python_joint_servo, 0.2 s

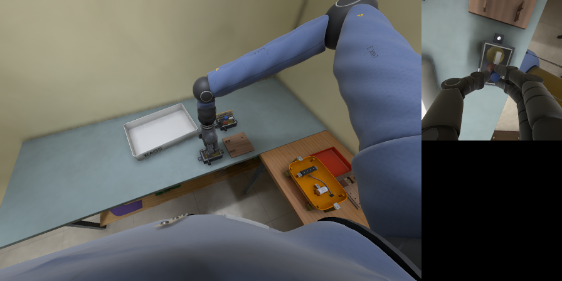R joints 95 14 -118 116 -65 -3 -23, 544 30 896, -8 -3 -100, -83 -54 8, 6, tips 0 -13 175, 15 15 177, -15 17 178. Torso joints 811. Base. Head 3 57. Camera 127 0 1614, 55 3 -84, 5 -100 0
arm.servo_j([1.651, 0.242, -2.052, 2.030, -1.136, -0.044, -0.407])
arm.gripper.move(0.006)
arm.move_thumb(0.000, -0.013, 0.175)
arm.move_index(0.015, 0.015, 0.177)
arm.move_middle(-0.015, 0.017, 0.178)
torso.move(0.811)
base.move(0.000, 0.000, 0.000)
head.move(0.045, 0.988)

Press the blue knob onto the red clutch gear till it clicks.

arm.servo_j([1.638, 0.242, -2.060, 2.020, -1.129, -0.057, -0.415])
arm.gripper.move(0.000)
arm.move_thumb(0.000, 0.012, 0.163)
arm.move_index(0.015, -0.005, 0.169)
arm.move_middle(-0.015, -0.005, 0.169)
head.move(0.048, 0.986)
